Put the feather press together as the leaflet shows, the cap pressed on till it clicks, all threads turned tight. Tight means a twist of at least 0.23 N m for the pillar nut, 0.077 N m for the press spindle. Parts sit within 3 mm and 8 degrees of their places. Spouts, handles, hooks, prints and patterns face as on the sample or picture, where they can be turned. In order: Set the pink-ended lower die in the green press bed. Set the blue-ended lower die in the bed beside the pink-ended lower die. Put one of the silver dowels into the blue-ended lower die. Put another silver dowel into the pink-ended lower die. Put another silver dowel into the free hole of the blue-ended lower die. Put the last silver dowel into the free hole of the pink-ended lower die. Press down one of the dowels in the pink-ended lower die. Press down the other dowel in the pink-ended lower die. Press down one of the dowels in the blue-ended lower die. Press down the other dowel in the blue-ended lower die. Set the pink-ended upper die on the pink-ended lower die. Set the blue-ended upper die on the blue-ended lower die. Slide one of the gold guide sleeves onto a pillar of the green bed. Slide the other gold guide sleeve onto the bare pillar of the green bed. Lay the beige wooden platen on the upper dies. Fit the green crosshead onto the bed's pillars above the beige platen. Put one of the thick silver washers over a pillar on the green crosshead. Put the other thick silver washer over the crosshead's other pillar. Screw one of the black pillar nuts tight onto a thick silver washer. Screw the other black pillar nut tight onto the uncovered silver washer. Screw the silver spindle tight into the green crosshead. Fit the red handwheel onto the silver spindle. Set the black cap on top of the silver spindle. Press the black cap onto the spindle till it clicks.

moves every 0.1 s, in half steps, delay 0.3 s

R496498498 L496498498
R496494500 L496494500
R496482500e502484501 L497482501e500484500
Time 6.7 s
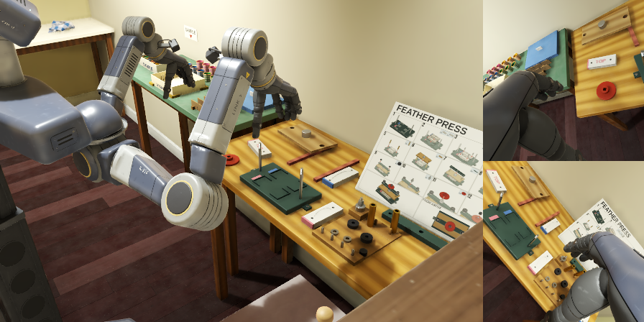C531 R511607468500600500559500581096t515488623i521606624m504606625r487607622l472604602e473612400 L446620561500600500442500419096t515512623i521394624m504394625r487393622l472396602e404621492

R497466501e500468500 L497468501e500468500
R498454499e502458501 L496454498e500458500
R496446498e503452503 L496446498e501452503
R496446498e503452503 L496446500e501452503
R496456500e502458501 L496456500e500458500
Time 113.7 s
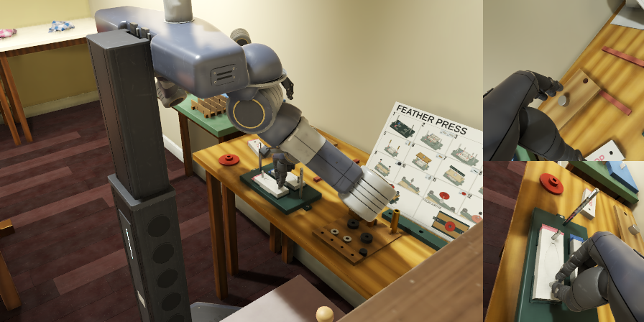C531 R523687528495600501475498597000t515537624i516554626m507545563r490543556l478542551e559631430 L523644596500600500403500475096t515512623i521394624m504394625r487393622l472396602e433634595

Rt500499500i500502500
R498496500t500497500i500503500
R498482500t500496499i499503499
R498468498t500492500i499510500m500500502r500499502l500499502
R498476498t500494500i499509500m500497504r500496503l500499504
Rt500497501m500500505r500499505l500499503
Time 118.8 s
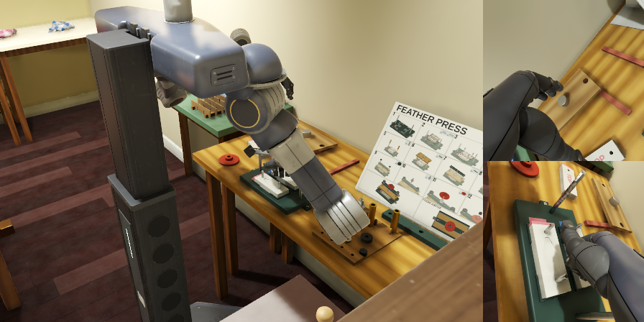C531 R522689526500600501507499600000t554600577i522554577m505553581r488552576l471548569e545643425 L523644596500600500403500475096t515512623i521394624m504394625r487393622l472396602e433634595

Ri500500499m500500499
Rr500500499
hold
Ri500500499m500500499
R495502493r500500499
R489506487
R489510487i500500499m500500499
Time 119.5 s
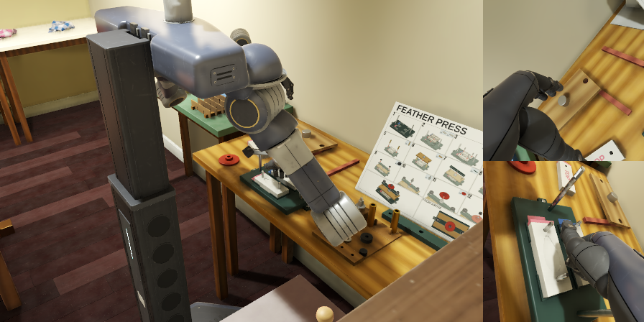C531 R522689526500600500509500600000t554600577i522554575m505553579r488552575l471548569e544644425 L523644596500600500403500475096t515512623i521394624m504394625r487393622l472396602e433634595

R493512491r500500499
R498512496
R498510498i500500499m500500499
R498508498
R496510496m500500499
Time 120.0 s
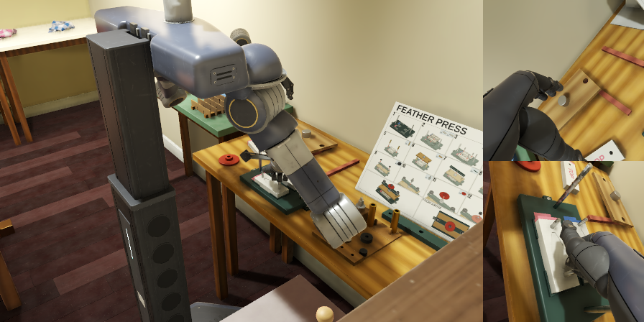C531 R520692524500600500509500600000t554600577i522554574m505553578r488552573l471548569e544644423 L523644596500600500403500475096t515512623i521394624m504394625r487393622l472396602e433634595

R496512496i500500499m500500499
R498516496
R498518496m500500499
R498520496
R498524496m500500499
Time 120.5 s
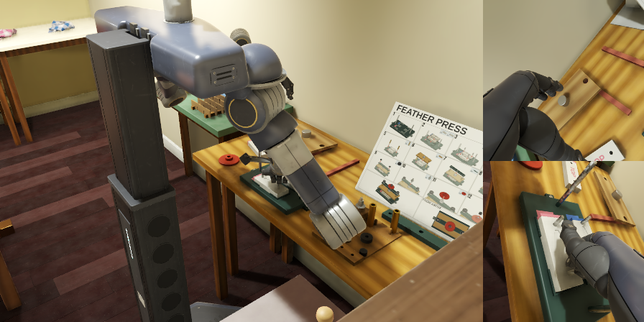C531 R520693524500600501509499600000t554600577i522555573m505553575r488552573l471548569e543644423 L523644596500600500403500475096t515512623i521394624m504394625r487393622l472396602e433634595

R500526496
R499526494t501500500m500501500
R501530492t502500501m500501500
R501534490t503499501
R501536488t503499501
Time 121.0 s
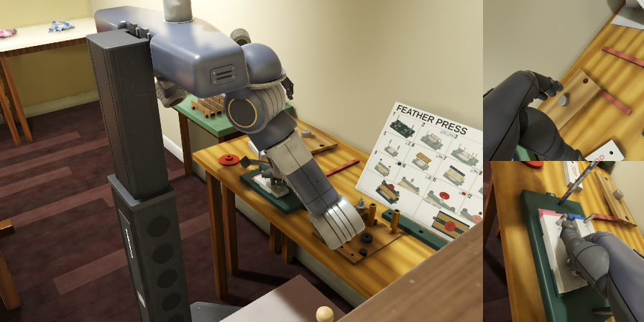C531 R519696525501600502509497600000t554600578i522554573m505554570r488552573l471548569e543644423 L523644596500600500403500475096t515512623i521394624m504394625r487393622l472396602e433634595

Rt503499501m500500499
Rt503499501
Rt503499500
R499534486t502499500
Rt502499500m500500499
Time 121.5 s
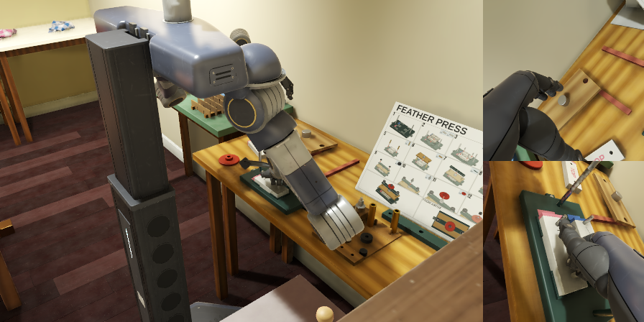C531 R520696525501600504509496600000t558599579i522554573m505553568r488552573l471548569e543644423 L523644596500600500403500475096t515512623i521394624m504394625r487393622l472396602e433634595

R499536484t502499500
R497538484
R497540484
hold
R498540482t501499500m500500499
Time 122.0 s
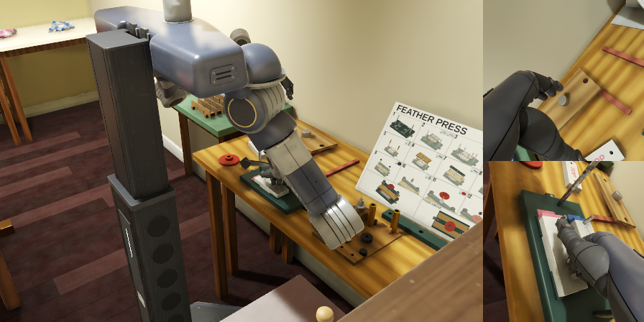C531 R520696526501600503509496600000t562597579i522554573m505552567r488552573l471548569e543644423 L523644596500600500403500475096t515512623i521394624m504394625r487393622l472396602e433634595

hold
hold
R493506485
R488478497
R479466530m500500499
R466464561t501499501i500497502m500499510r500496500l500498496
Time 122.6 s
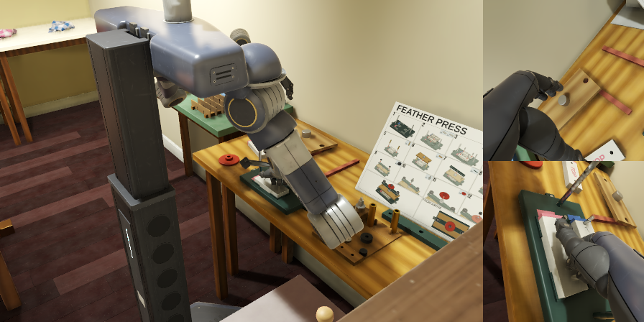C531 R519696525501600501509499600000t563596579i522554573m505552566r488552573l471548569e543644424 L523644596500600500403500475096t515512623i521394624m504394625r487393622l472396602e433634595

R462474571m500500510
R464484565l500498496
R472494546t501500500i500499500m500501504
R481502528
R493502513
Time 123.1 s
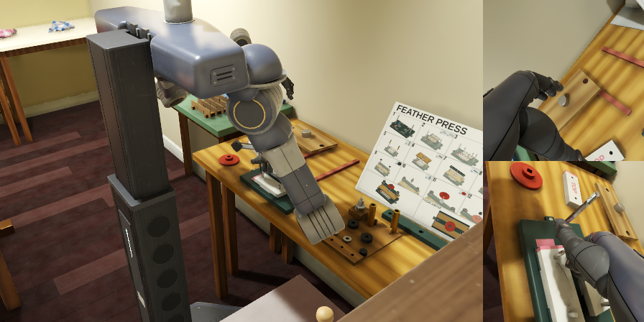C531 R512689539500600500509500600000t564595580i522552575m505551576r488548573l471547565e534655440 L523644596500600500403500475096t515512623i521394624m504394625r487393622l472396602e433634595

hold
R498500498
hold
hold
R493502489
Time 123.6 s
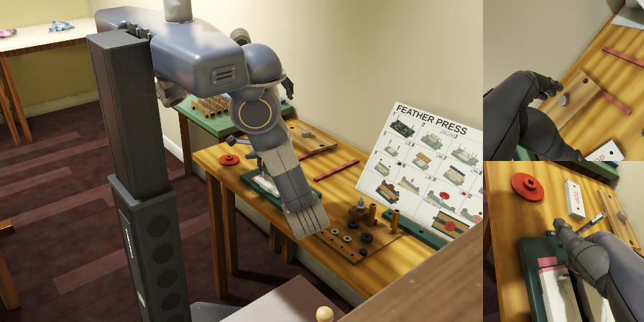C531 R509689543500600500509500600000t565596580i522551574m505551578r488548573l471546564e530657445 L523644596500600500403500475096t515512623i521394624m504394625r487393622l472396602e433634595

R487506483
R489510485
R495512491
R498512496
R500510498
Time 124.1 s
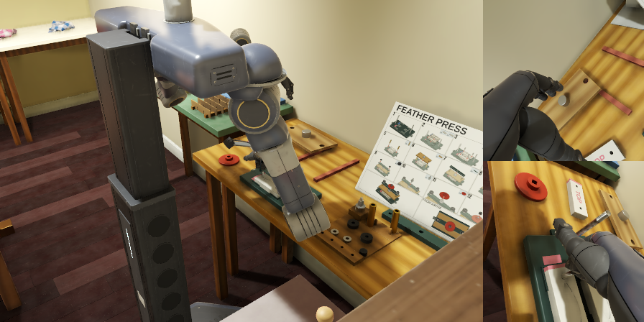C531 R507691541500600500509500600000t565596580i522551574m505551578r488548573l471546564e530656442 L523644596500600500403500475096t515512623i521394624m504394625r487393622l472396602e433634595

R500510498
R498514498
R500518498
R500522496
R500524496
